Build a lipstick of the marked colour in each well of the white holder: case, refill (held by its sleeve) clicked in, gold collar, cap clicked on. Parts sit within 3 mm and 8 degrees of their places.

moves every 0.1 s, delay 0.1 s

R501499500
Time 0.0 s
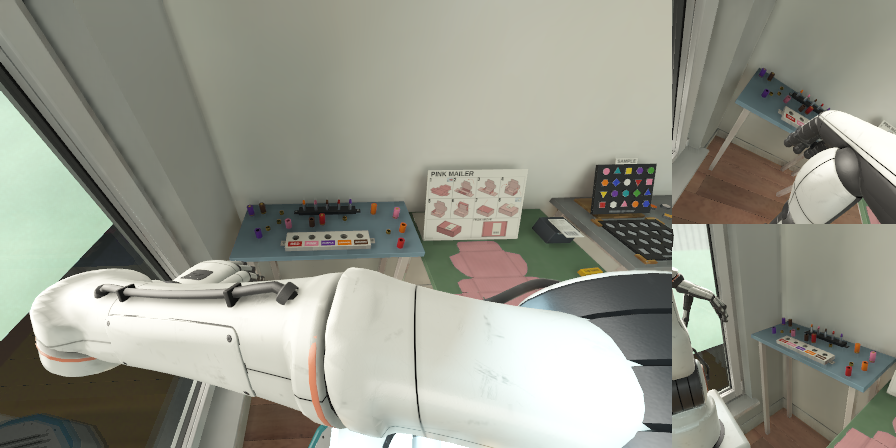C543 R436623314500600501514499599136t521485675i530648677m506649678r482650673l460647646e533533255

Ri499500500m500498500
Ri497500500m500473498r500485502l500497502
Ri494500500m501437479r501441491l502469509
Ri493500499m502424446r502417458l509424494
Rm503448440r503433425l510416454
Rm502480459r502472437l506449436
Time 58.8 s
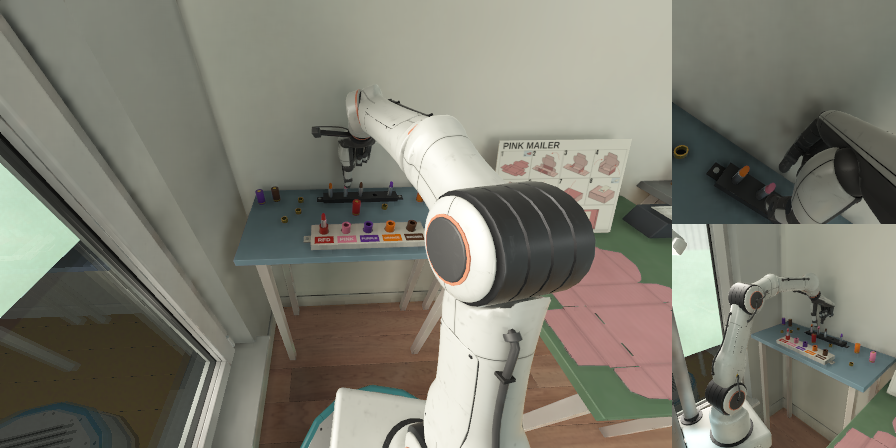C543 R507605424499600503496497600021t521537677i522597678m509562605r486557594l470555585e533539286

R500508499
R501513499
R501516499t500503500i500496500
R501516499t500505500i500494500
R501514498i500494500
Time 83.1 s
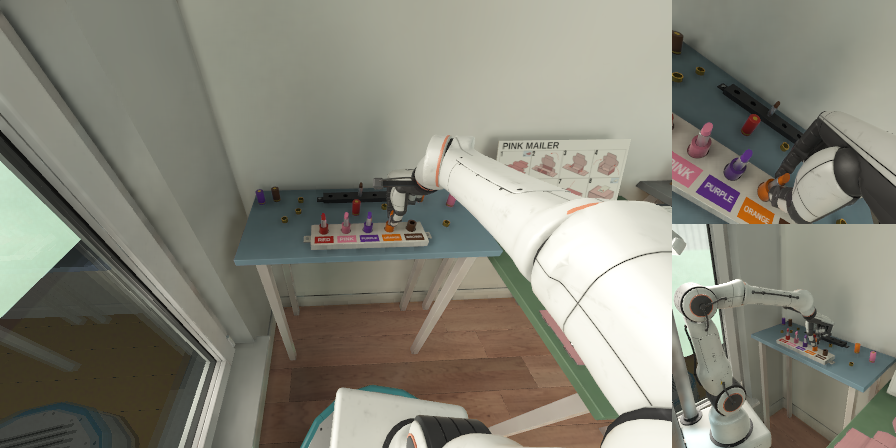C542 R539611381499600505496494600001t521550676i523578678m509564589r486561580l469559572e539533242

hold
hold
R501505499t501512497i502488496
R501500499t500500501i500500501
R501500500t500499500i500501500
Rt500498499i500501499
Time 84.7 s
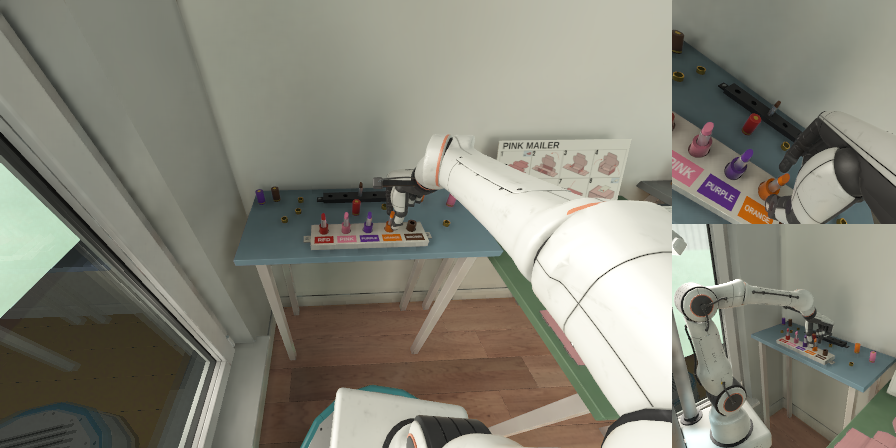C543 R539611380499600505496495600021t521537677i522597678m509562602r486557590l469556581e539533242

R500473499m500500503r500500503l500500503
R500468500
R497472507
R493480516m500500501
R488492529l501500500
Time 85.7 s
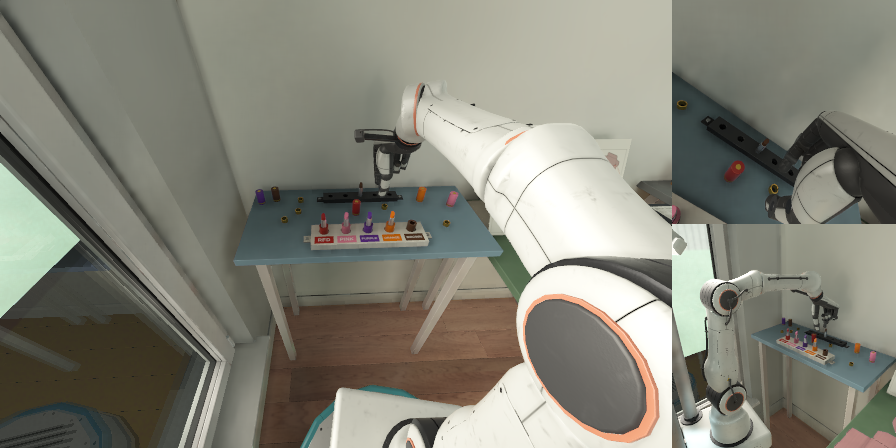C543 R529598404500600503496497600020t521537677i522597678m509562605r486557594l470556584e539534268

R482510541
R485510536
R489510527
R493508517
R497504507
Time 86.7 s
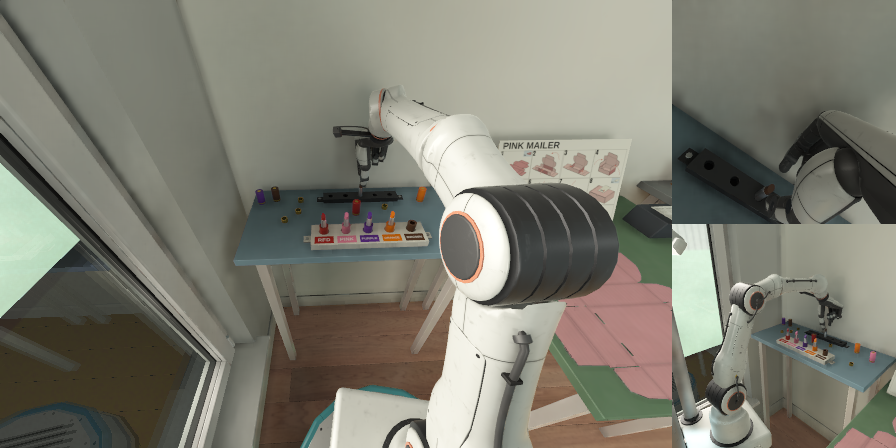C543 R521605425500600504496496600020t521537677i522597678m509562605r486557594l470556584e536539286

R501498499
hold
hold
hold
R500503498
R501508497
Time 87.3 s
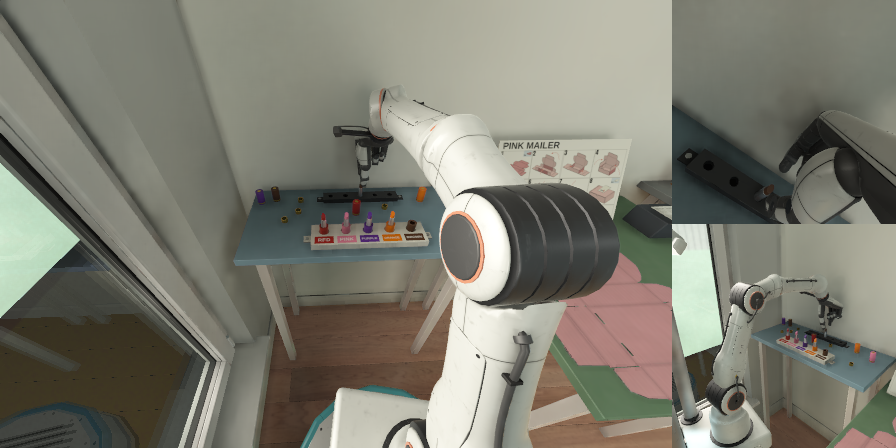C543 R521605425500600504496496600020t521537677i522597678m509562605r486557594l470556584e536539286

R501514497
R501516498t501504500i500497500
R500518499t501506500i500495500
R500515499t500506500i500495500
R501510499t500505500i500494500
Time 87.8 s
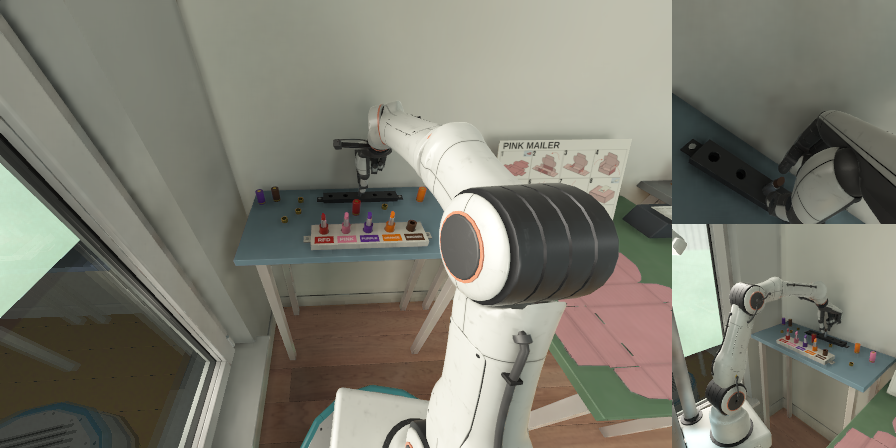C543 R521614424500600504496496600013t522543677i522592678m509562605r486557594l470556584e536539286

R501504499t499505500i500494500
R501502499t500505500i500494500
Rt500505500i501494500
Rt500505500i501494500
Rt500505500i501494500
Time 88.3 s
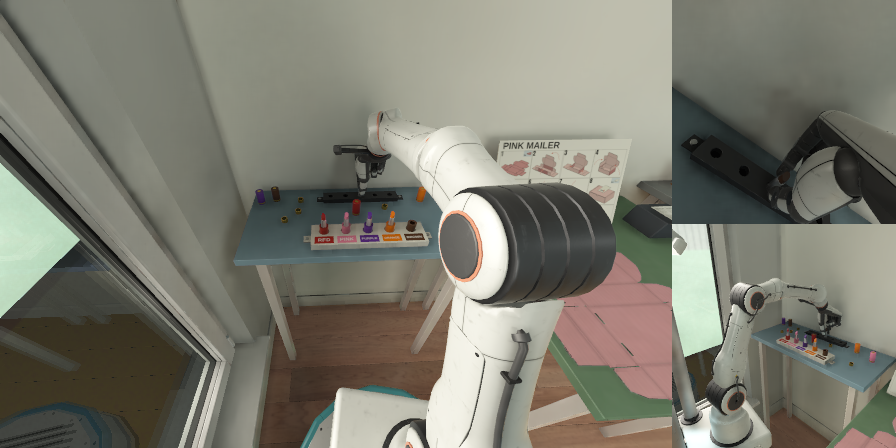C543 R521616424500600504496496600001t521550677i523584679m509562605r486557594l470556584e536539286

Rt500502499i500497499
Rt501507497i501493497m500500498r500500498l500500498
Rt501512496i502489496m500499495r500500496l501500496
Rt501513496i502488496r500500496
R500497499m500500495r500500496l501501496
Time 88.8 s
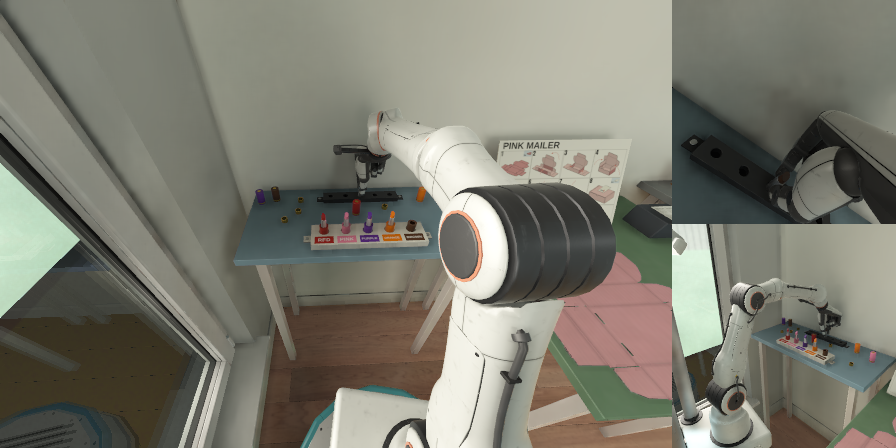C543 R521616424500600504496496600000t522551676i523582678m509562602r486557591l470556582e536539286

R500490499m500500495r500500496l501501496
R502481497r500501496
R508476490m500500496r500501496l500501497
R515476481m500500496r500501496l500501497
R524482470
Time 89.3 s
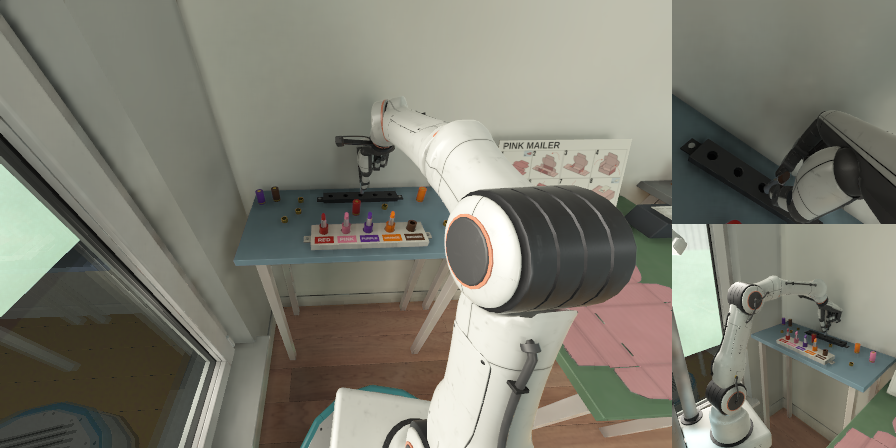C543 R524607420500600504496496600000t521551676i523582678m509562594r486558584l470558576e537537281

R531488461m500500496r499501497l500501497
R535492456
R534495456m500501497r499502498l500501498
R534497456
R535498456m500502499r500502498
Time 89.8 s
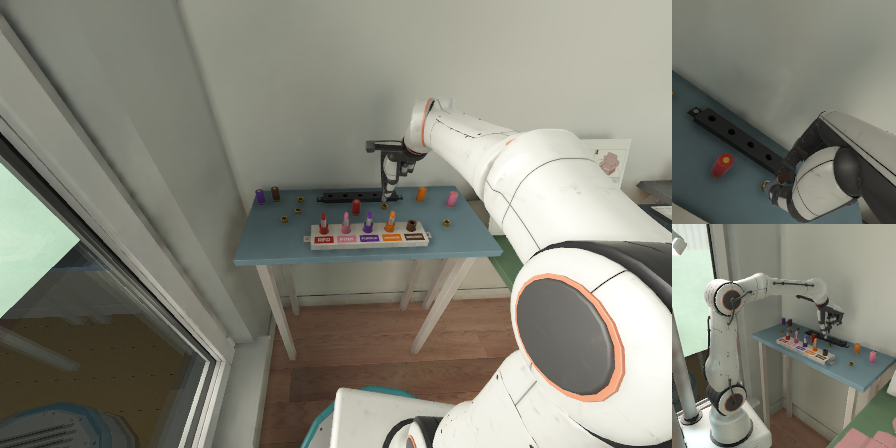C543 R541603398500600505496495600000t521551676i523582678m510563590r486560580l469559572e540533259

R534498458
R530499462
R523502471
R515504481
R507503491
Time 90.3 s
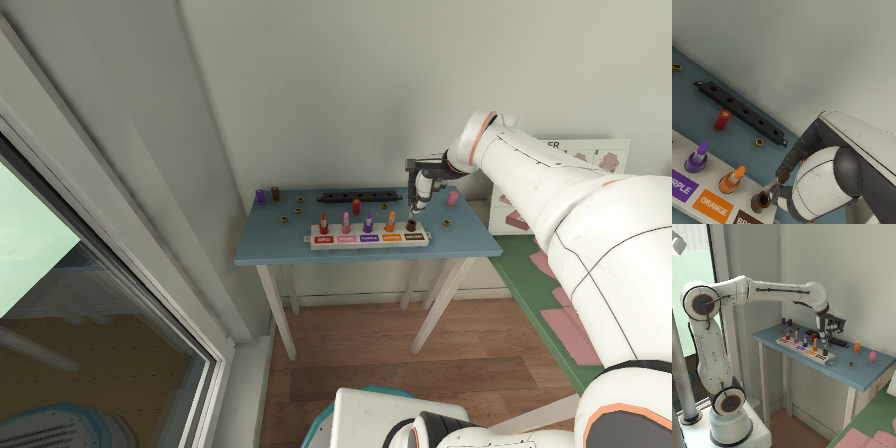C543 R555603381499600505496495600000t521551676i523582678m510564589r486561579l469559572e537533244

hold
hold
hold
hold
hold
R500500500
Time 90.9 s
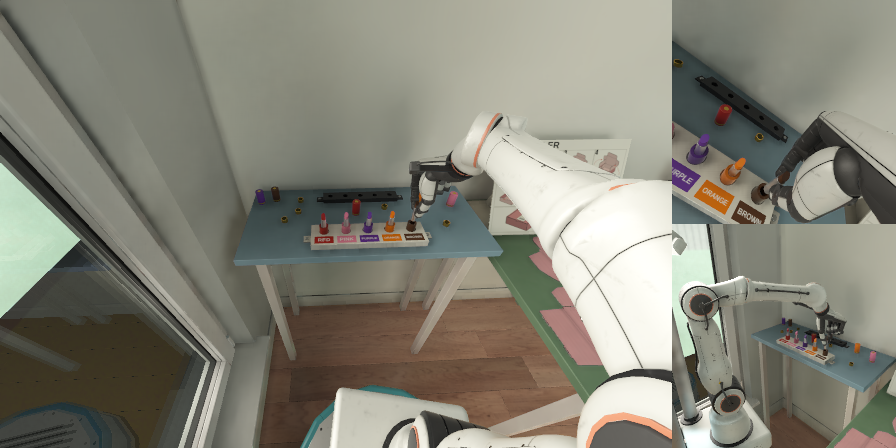C543 R555604380500600504496496600000t521551676i523582678m510564589r486561579l469559572e537533244

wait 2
R501500499
hold
R500501499501500500500t502517494i502484494
R500504498503500501500t503518494i503483494
R501507498i503482494
R501508498
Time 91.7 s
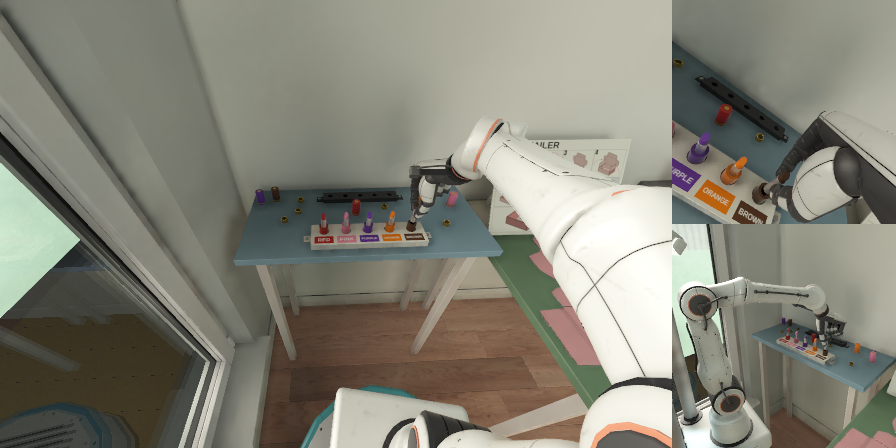C543 R555605380499600506496494600000t522552676i523581678m510564589r486561579l469559572e537533243

R500509499
R500510500
R501510500
R501508499
R500506499
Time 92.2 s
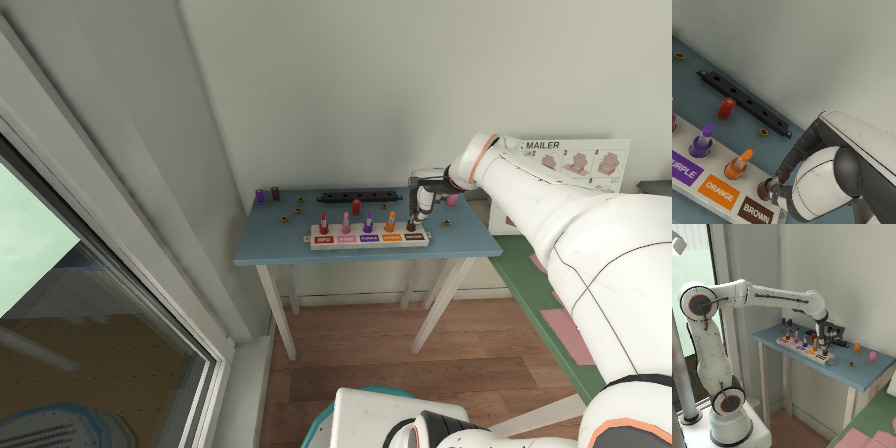C543 R555611380499600506496494600000t522552676i523581678m510564589r486561579l469559572e537533244

R500508499
R500509499
R500508499500500500500
hold
hold
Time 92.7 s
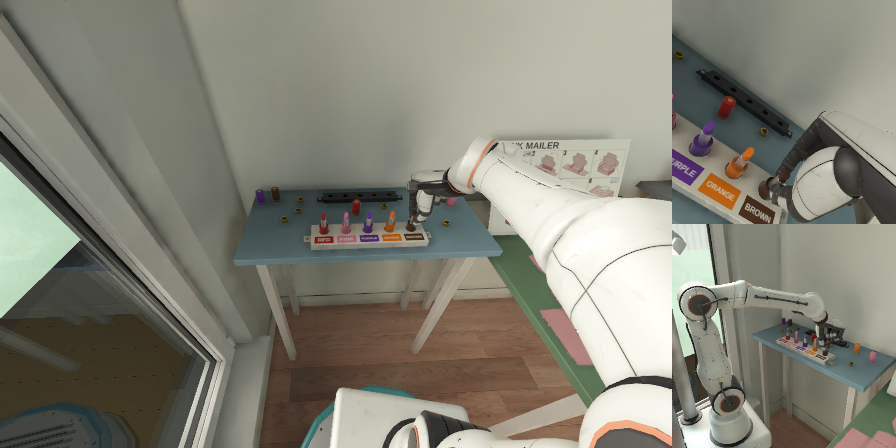C543 R555612380499600508496492600000t522552676i523582678m510564589r486561579l469559572e537533244

Rt503521493i504478492
R500509500i504477491
R500510500t503522492
R500511499
Rt502522492
hold
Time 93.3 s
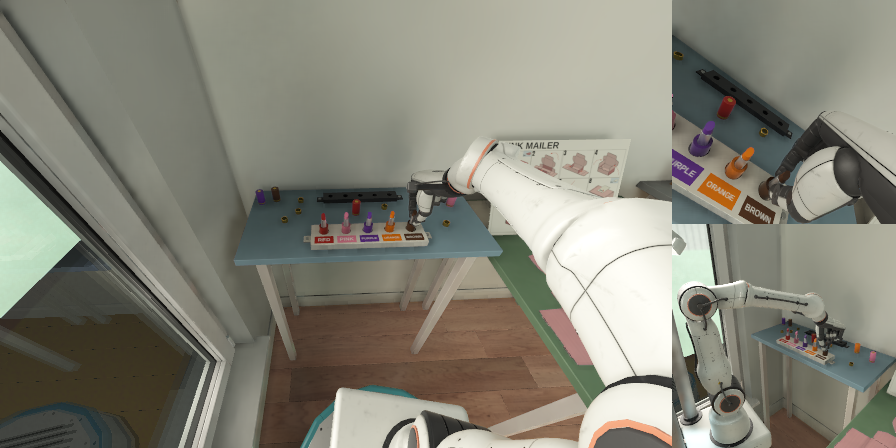C542 R555612380499600508496492600000t522552676i523581678m510564589r486561579l469559572e537533244

hold
R500504499t501511496i502489496
R500500499t501500500i500499500
R500500500t500499500i500501500
Rt500499500i500501500
R501500499t500499500i500502500
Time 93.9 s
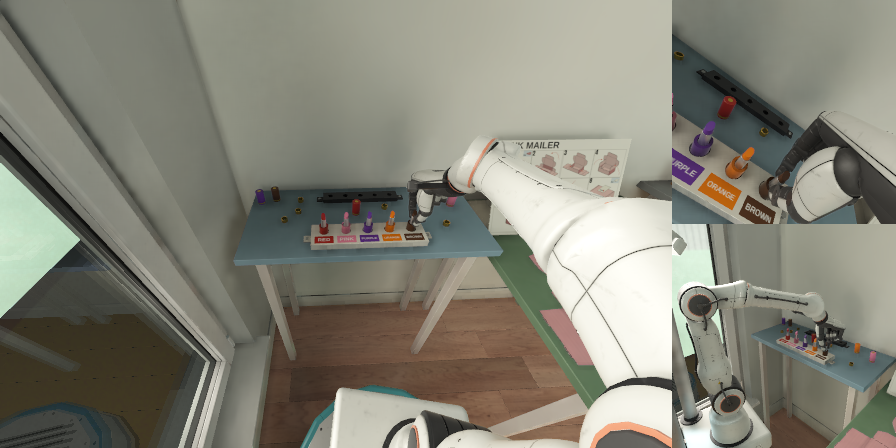C543 R555612380499600507496493600002t522550676i523583678m510564589r486561579l469559572e537533243

Rt500498500i499502500
Rt500491500i498509499m500497504r500500504l500498505
Rt500488500i499512499m500499505r500498505l500498504
Ri499509500m499499510r500497510l501498508
Rm499501507l501499505
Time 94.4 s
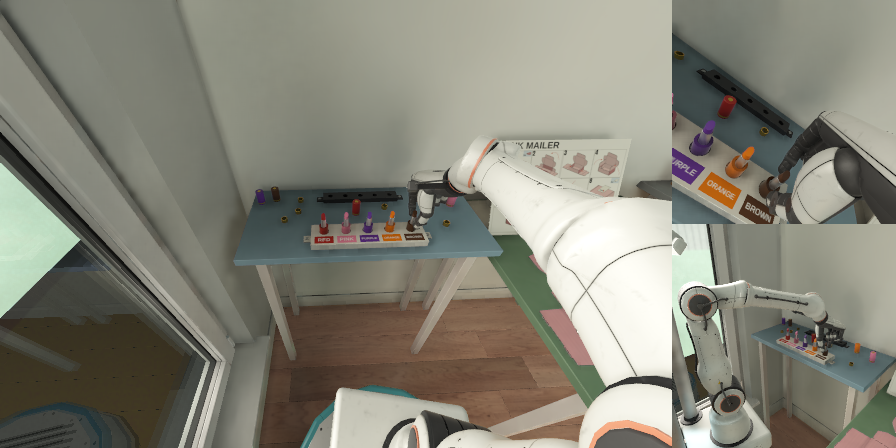C543 R555612380499600507496493600019t522538676i522595677m509562596r486558586l469557577e537533243

Rm500500504r500500505l500500504
R500498500m500500503r500500503l500500502
R500491500m500500503r500500503l500500502
R499483500m500500503l501500502
R495474500m500500503r500500502l501500502
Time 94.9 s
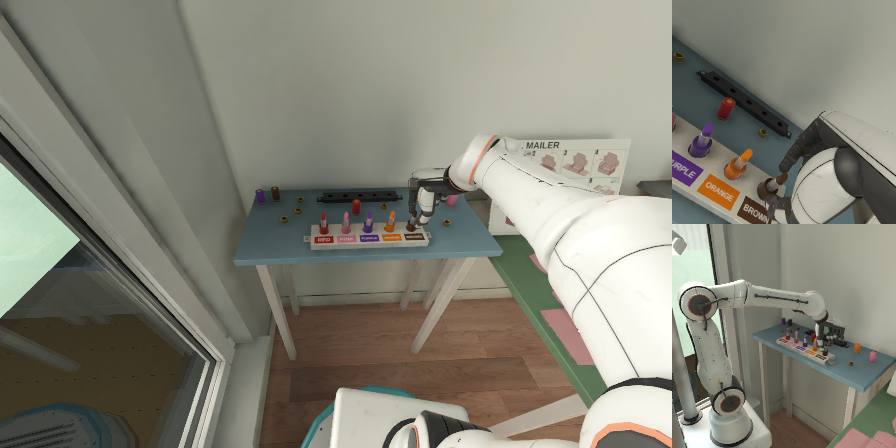C543 R555608380499600507496493600021t521537676i521596678m509562602r486558593l469556583e537533243

R489469501m500500503
R476473503l500499501
R464482505
R455491506
R452497506l501500500
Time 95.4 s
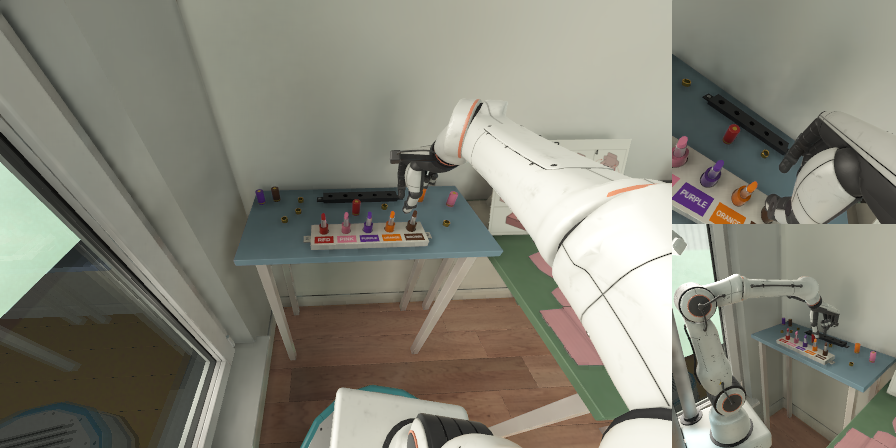C543 R543597382500600507497493600021t521537676i521596678m509562605r486557594l469555584e538533241

R451501506
R452504506
R454508506
R461510505
R473512503
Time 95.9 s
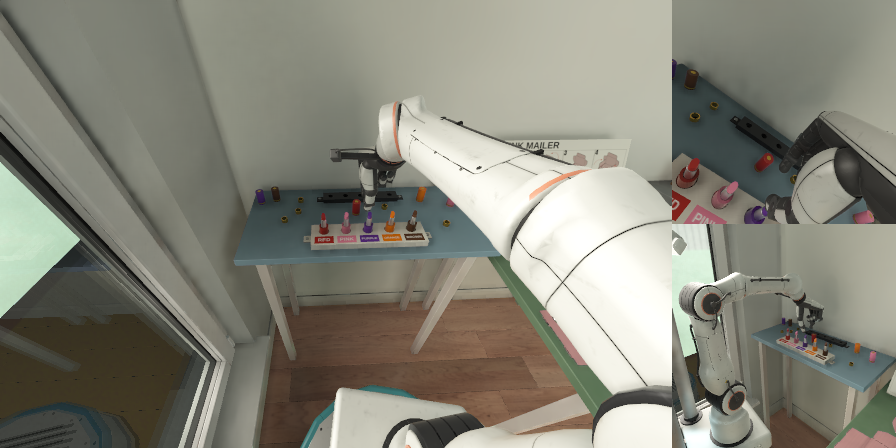C543 R515600386500600507497493600021t521537676i521596678m509562605r486558594l470556584e541533247

R486511501
R496507500
R500502500
R501500500500500501500
hold
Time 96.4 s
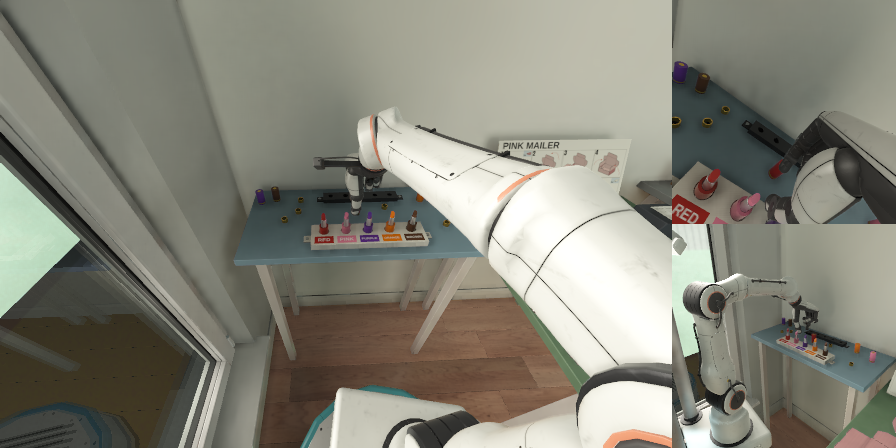C543 R511603387499600507496493600021t521537676i521596678m509562605r486558594l470556584e541532248

R501499499i499500500
Rt499494502i499508502
Rt499479504i499521503
Rt500464502i499538501
Rt501462498i500537497
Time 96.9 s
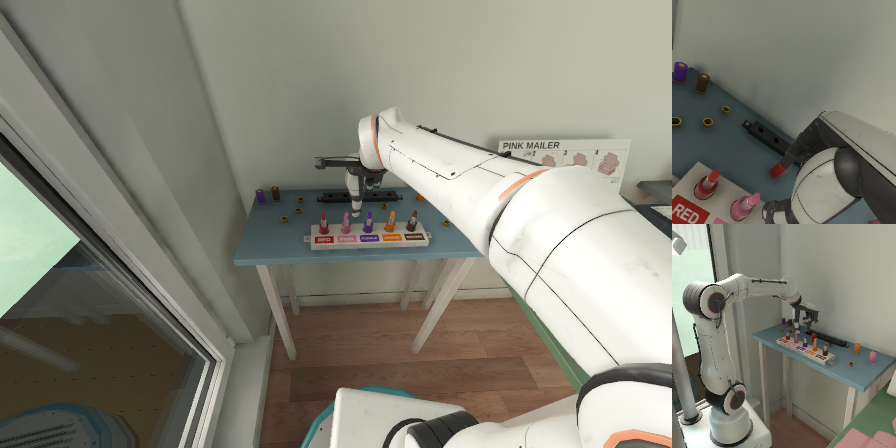C543 R511603387499600507496493600055t521515680i520621681m509562605r486558594l470556584e541532248

Rt501469495i502528495
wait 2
Ri500501500
hold
R501498499t500508502i500498501
R501491499t500514502i500492502
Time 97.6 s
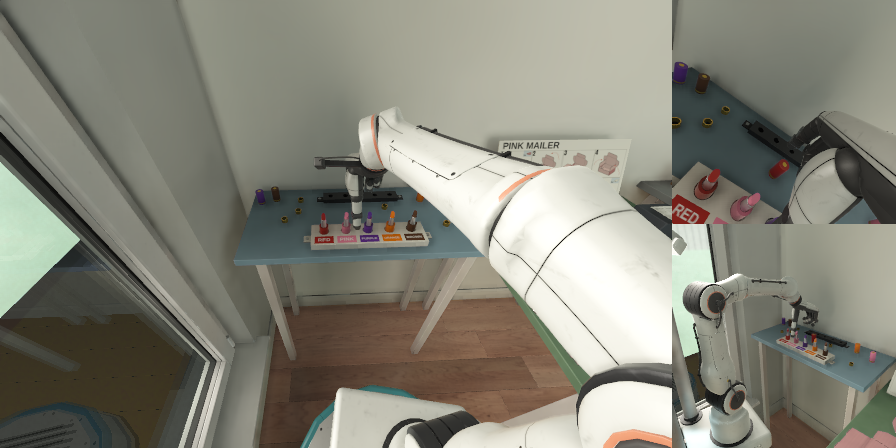C543 R511603386499600507496493600099t521485675i522648676m509562605r486558594l470556584e541532248

R500483500t500516501i500489502
R497477500500498500500t500511500i500490500
R492475501499495501500t499509499i499495498
R479483503499492501500t500512500
R466494506499490502500t500513500i500494499
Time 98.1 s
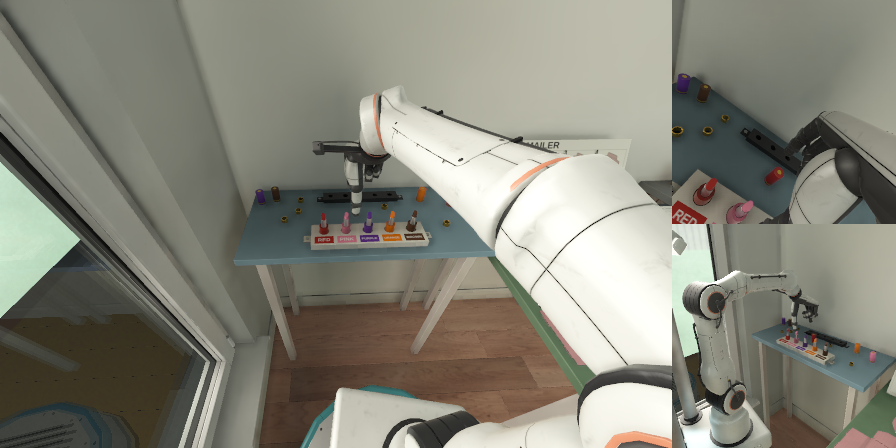C543 R508593387498600507492493599069t521506677i521631678m509562605r486558594l470556584e540532250

R457505507499488502500t500512500i500489500
R454511508499486502500t500509497i500488500
R453515507499486503500t500508492i500488499
R453517507499486504500t501509484i500488491
R455520507499486504500t501506488i501488484
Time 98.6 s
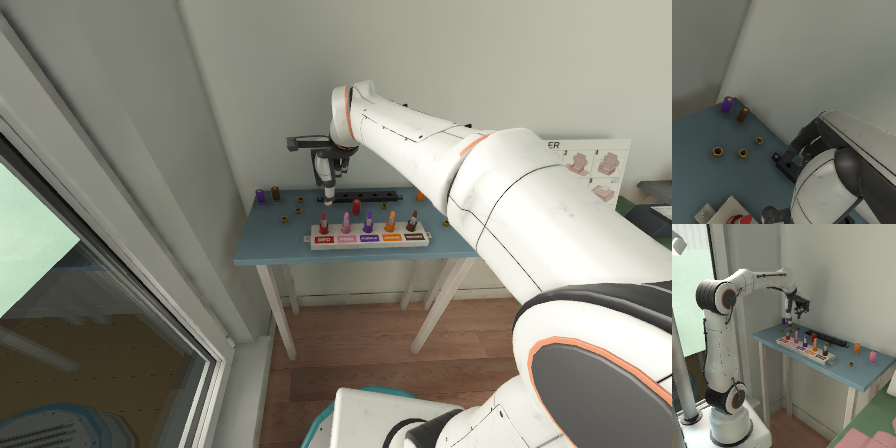C543 R487597391495600503471496596045t521523673i521617678m509562605r486558594l470556584e537533260

R457523507499486503500t501504491i502489482
R459528506499486503500t501507492i502490488
R463531506500486504500t502512494i502490495
R472535504500488504500t500501499i500501501
R481535503500491503500t500504498i500497498m500500498r500500497l500500498
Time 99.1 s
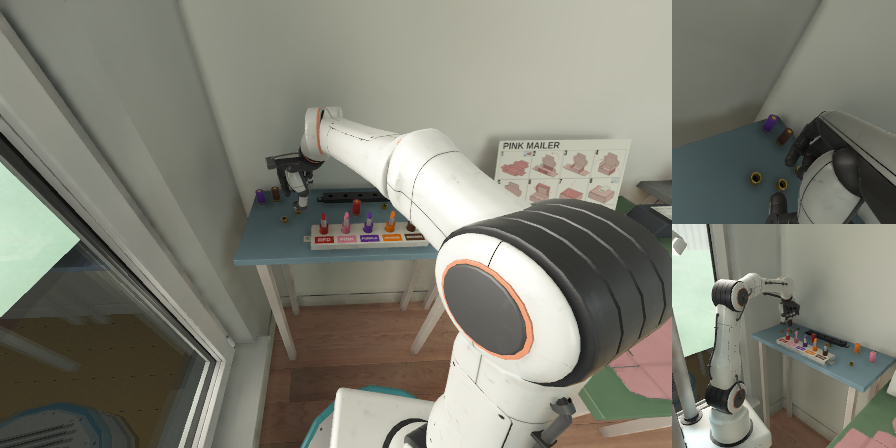C543 R464610394491600498447497584022t524536655i524596657m509562605r486558594l470556584e531535275

R490528501t499497499i500496499m500500501r500499500l500500501
R496521500500499502500t501504499l500500501
R500511499t500503499m500500501r500500501l500500501
R501503499t501510497i501494497m500500496r500501497l500501497
Rt500503500i500499500m499500500r500501500l501500500
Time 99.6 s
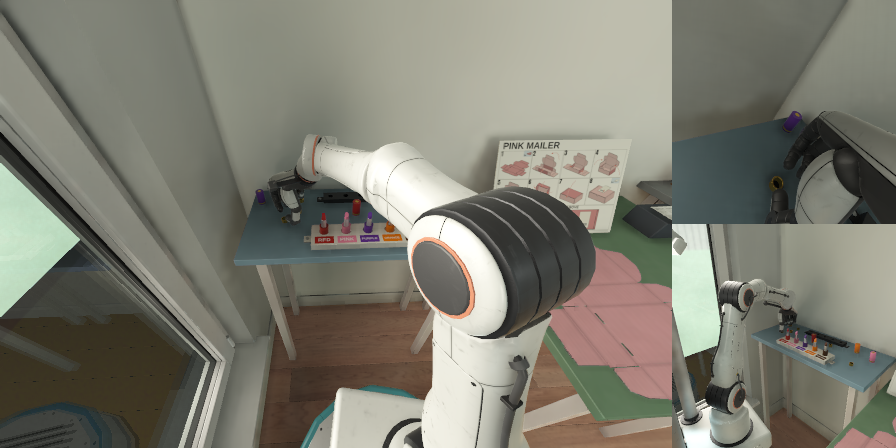C543 R458624395489599497440496580017t524539654i524592656m509562605r486557594l470555585e528538281

Rt500501500i500497499m499500500r500500499l501500500
Rt500497502i499502502m500500503r500500502l500499502
Rt500501500i500498500m500500501r499500500l500499500
Rt501500501i500502501m500500501r500500501l500500501
Ri500501500
Rt500499500
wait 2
R500502498
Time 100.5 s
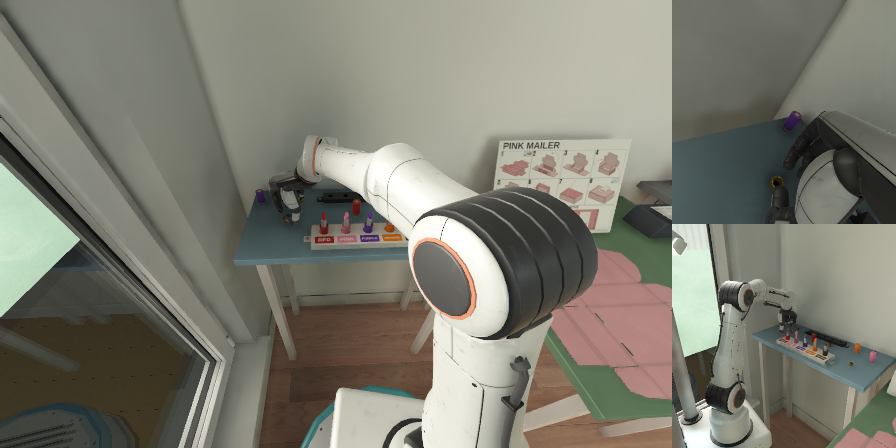C543 R458624395489599497440495580013t524542654i525591656m509561605r486557594l470555585e528538281

R500507498
R500510499
R500510500t500503500i500498500
R500507499t500506500i500495500
R501504499
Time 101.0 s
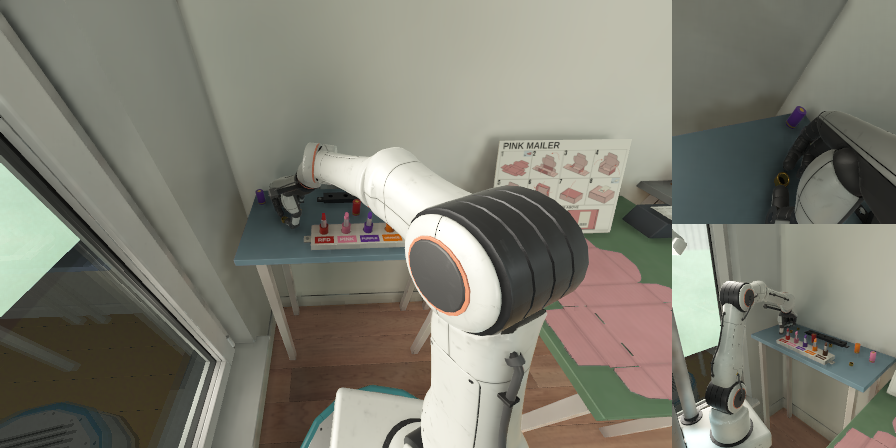C543 R457629395489599497440496580010t524544654i525590656m509561605r486557594l470555585e528538282

R501501499i500495500
R501500499i501495500
Rt500497500i500499499
Rt500498500i500499499m500500498r500500498l500500498
R501500499t500499500m500500496r500500496l501500496
Rt500502500i500498500m500500496r500500496
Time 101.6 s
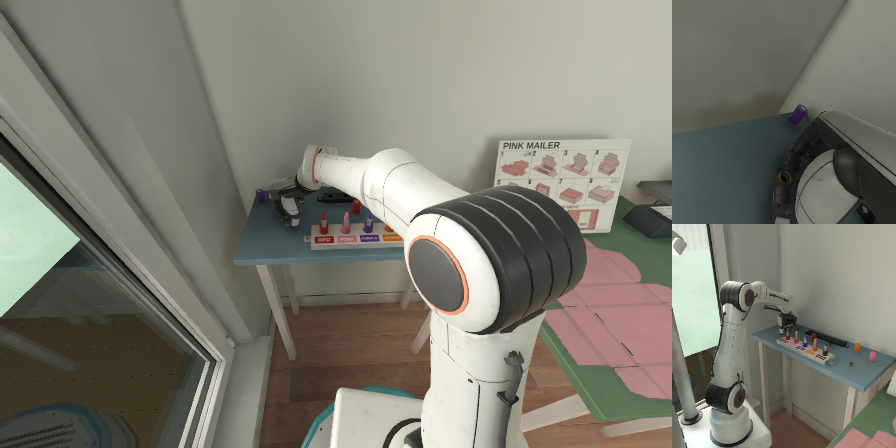C543 R457629395489599497440495580006t524546654i525586656m509561604r486557593l470556584e527538282

R501499499t500501500m500500496r499501496l500501497
R502492499l500501498
R505483497500501500500t500502500i500498499m500501498r500501498l500501498
R514472492
R524468487500502500500m500500499
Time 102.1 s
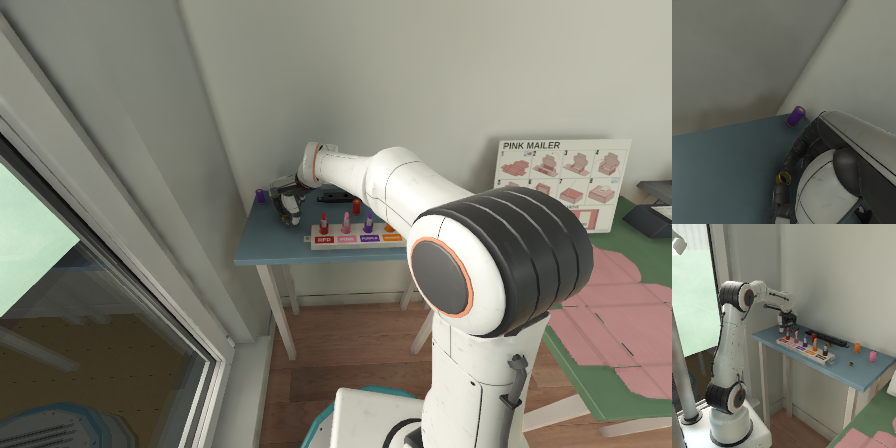C543 R459625394489599497441496580006t524546654i525585657m509562599r486558588l470557579e529537278

R532467483500503500500
R536470481500503500500
R539472480500503500500
R540474480499502499500
R538478480499502499500
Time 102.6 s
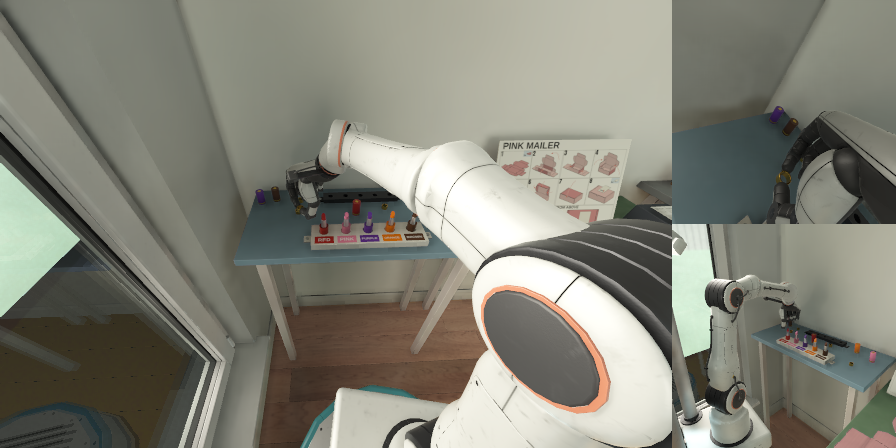C543 R477609385488599499445494583006t524547654i525585656m509562598r486558587l470557579e537533261

R533484483499502499500
R525494487
R516502492
R507504496
hold
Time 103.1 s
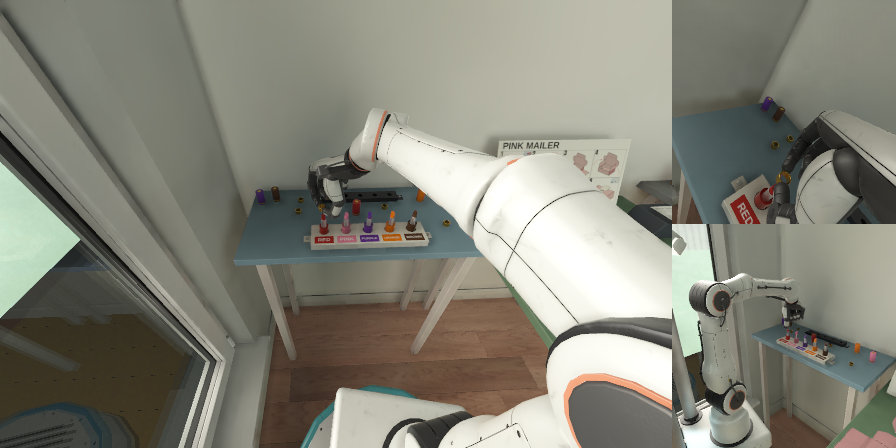C543 R490604378488599499447495585006t524547654i525585656m509562598r486558587l470557579e540532253

R501500499
hold
hold
hold
R500502499
R500506499499500500500
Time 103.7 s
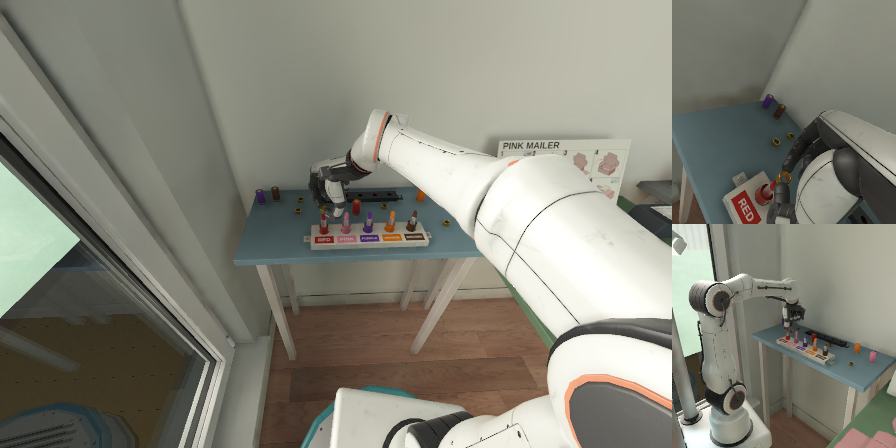C543 R490605378489599498447496585006t524547654i525585656m509562598r486558587l470557579e540532253

R500511499
R500514499
R501513499
R501511500
R501511499
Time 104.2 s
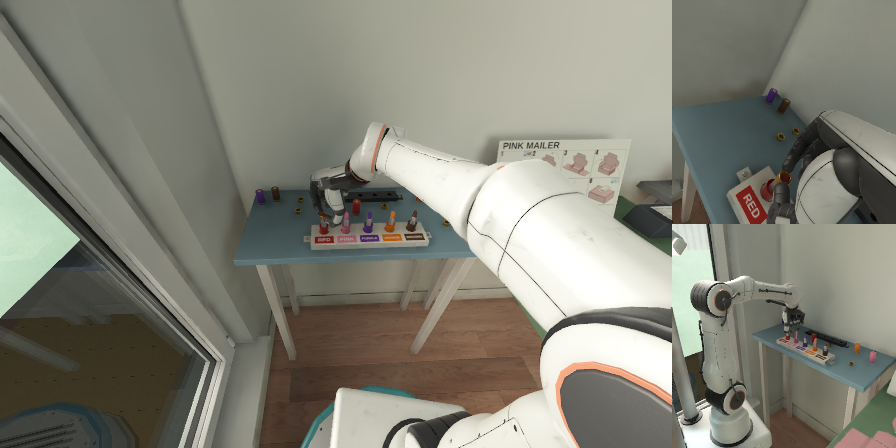C543 R490611378489599497447496585006t524547654i525585656m509562598r486558587l470557579e539532254

R501511499
R501510499
R501510500
R501507500
R501505499
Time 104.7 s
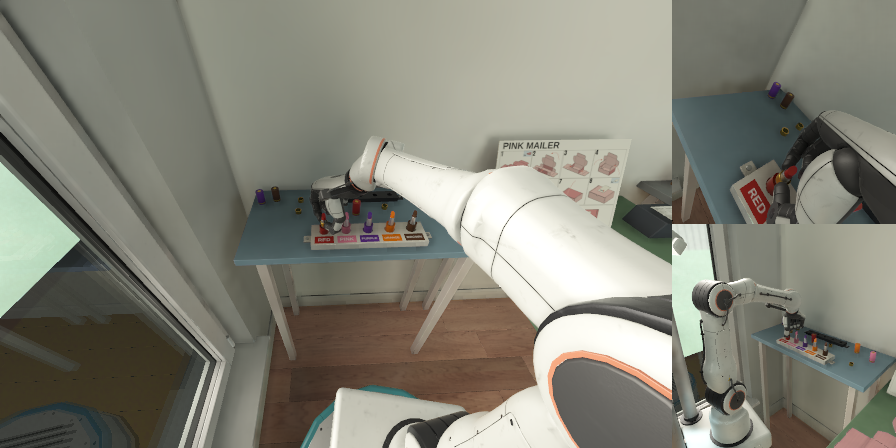C543 R490618378489599497447496584006t524547654i525585656m509562598r486558587l470557579e539532255

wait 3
Rt500501500i500499500
Rt500499500i500499500
Ri500501500
Rt500498500i500502500
Rt500497500i500503500
Rt500497500i499503500
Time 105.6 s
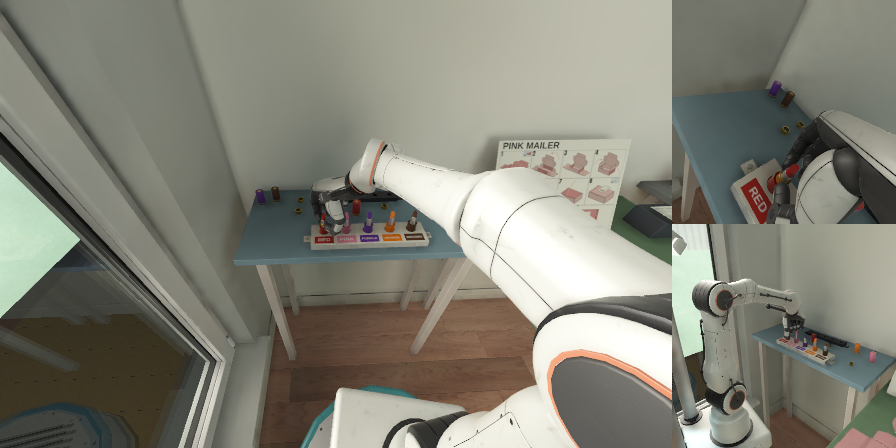C543 R490618378489599497447496585007t524545654i525586656m509562598r486558587l470557579e539532255

R500499500i499504500
Ri499504500
Rm500500503r500500502l500499502
R501499499t500499500m500500505r500500503l500500502
R501495499t500499501m500500505r500499504l500500502
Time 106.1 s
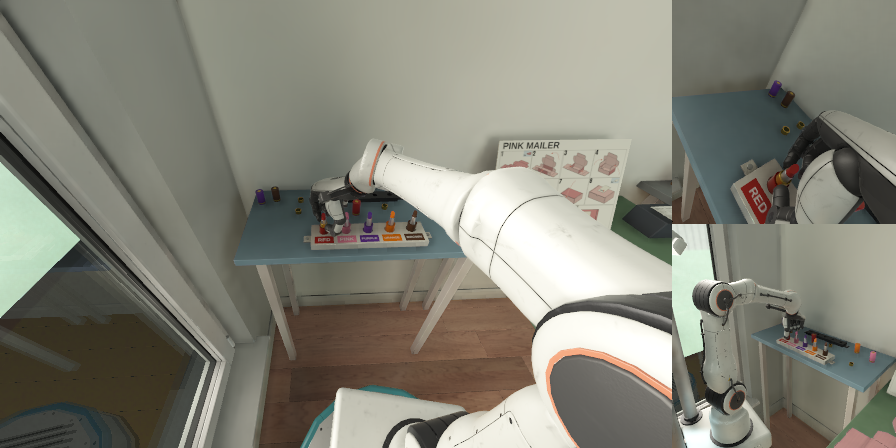C543 R490618378489599497447496585013t524543654i524592656m509562600r486558589l469556580e539532255

R501486499r499500503l500500502
R500476501m500500503r499500503l501499503
R499467502r500500502
R493469508500499500500
R485478518500498500500l500500501
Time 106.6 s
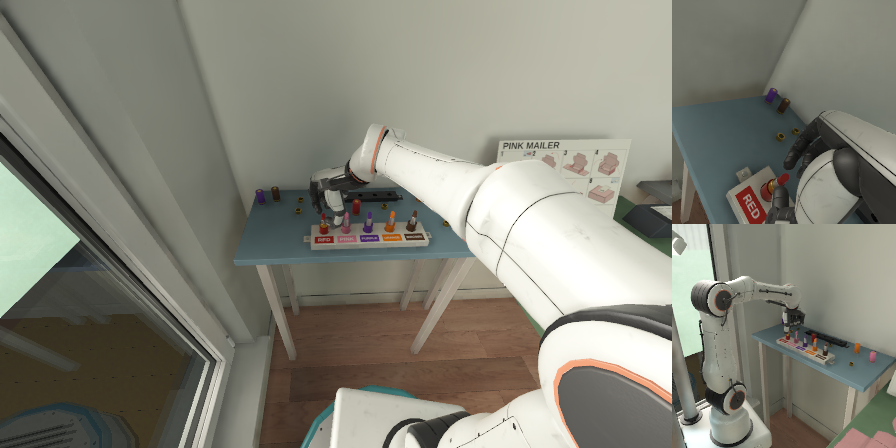C543 R489607379489599498447496585014t524542655i524592656m509561605r486557593l470556584e539532255

R478494528500497500500
R473507534500497500500
R471516536500497501500
R471522536501497501500
R475527532502498501500
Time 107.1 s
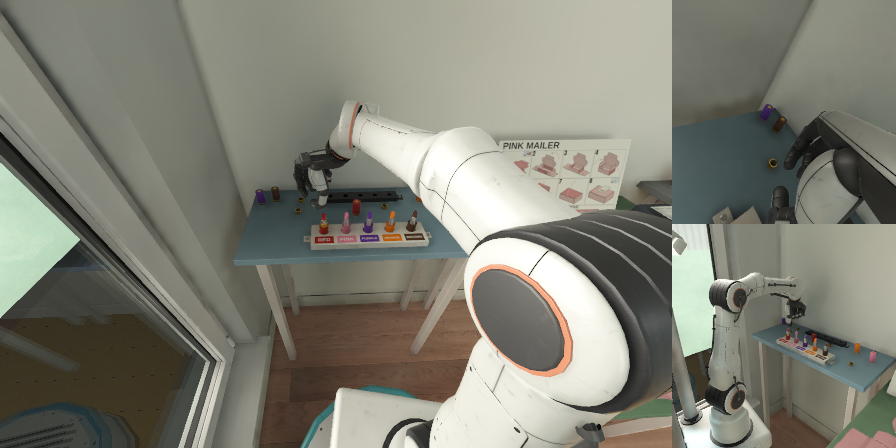C543 R476608395490599496442497581014t524542655i524592656m509561605r486557593l469556585e533536277

R479531526502498501500
R487529517
R493523509
R498514502
hold
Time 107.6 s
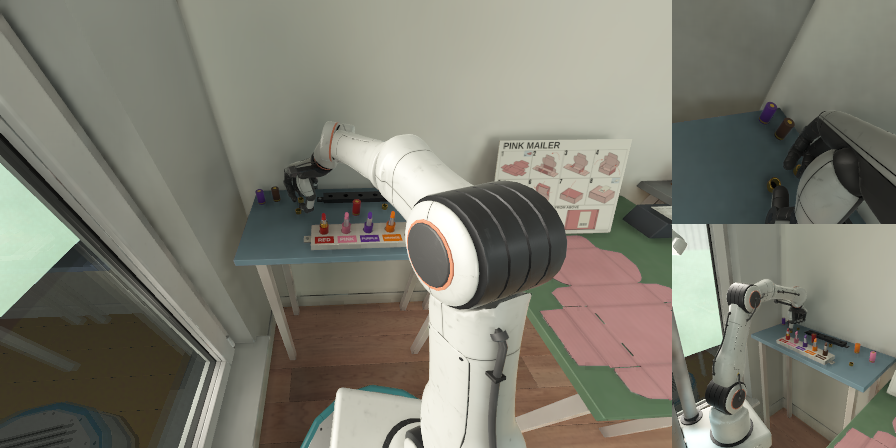C543 R468623406490599496440497580014t524542655i524592656m509561605r486557594l469556585e529540287

hold
hold
hold
R500504499
R500508499
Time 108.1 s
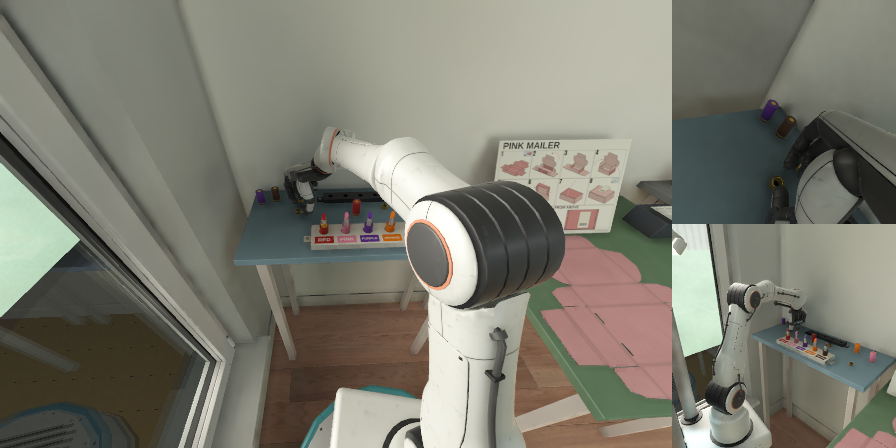C543 R468624406489599497440496580014t524542655i524592656m509561605r486557594l469556585e529540287

R500511499
R501509499t500503500i500498500
R501507499t500505500i500495500
R501504499
R501502499t500503500i500495500
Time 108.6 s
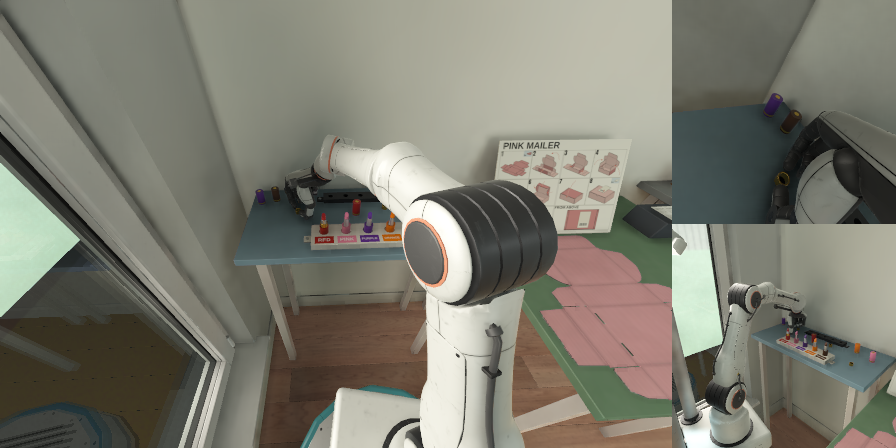C543 R467629406489599497440496580009t524545655i525589656m509561605r486557594l469556585e528541288

R501502499i501495500
Ri501495500
Rt500498500i500499500
Rt500499500i500499499m500500498r500500498l501500498
Rm500500496r500500496l501500496
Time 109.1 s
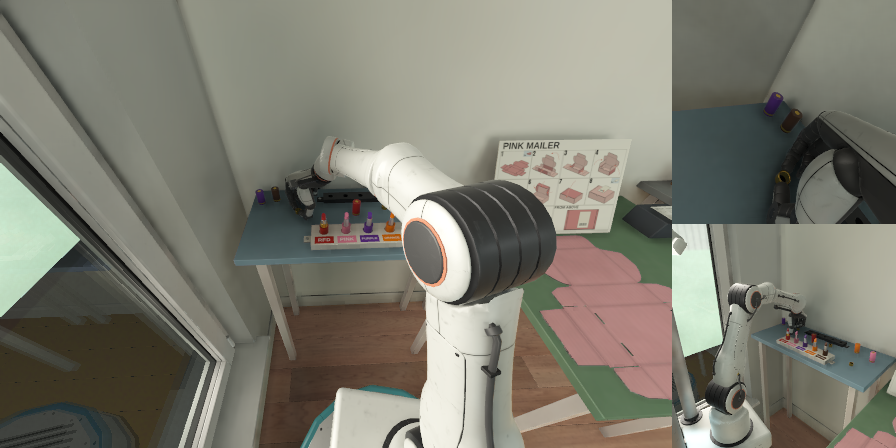C543 R467629406489599497440496580005t524546654i525585657m509561605r486557593l469556584e528541289

R501499499t500501500i500498499m500500496r500500496
R501492499m500500496r500501496l500501497
R502482498t500502500m500500497l500501498
R507470495
R514464490500501500500m500500499
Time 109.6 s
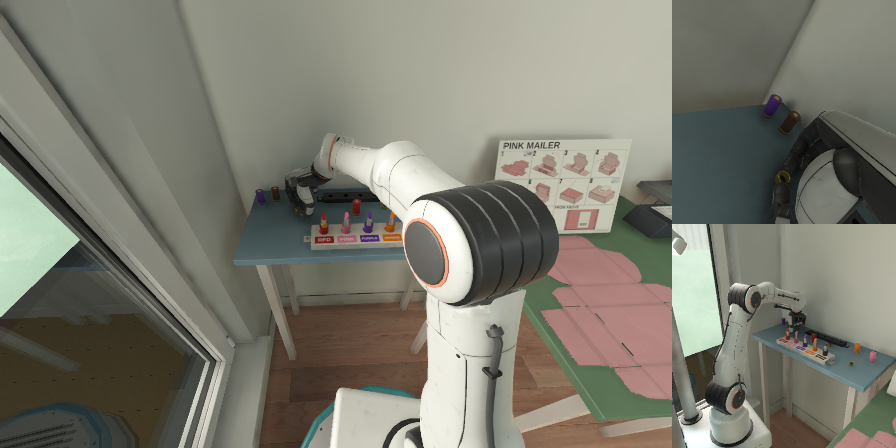C543 R468625405489599497440496580005t524546654i525584656m509562599r486558588l470557579e529540286

R524464483500502500500
R532469477500503500500
R538475473
R541480471499502500500
R542483471499503500500
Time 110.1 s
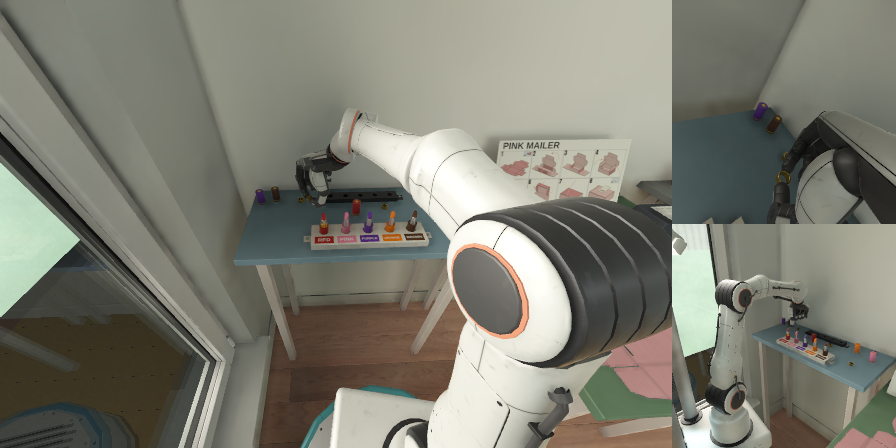C543 R483609395488599499443494582005t524547654i525584656m509562598r486558588l470557579e536534269

R542485471499502499500
R541490472499502499500
R536495475
R526501482
R516506489
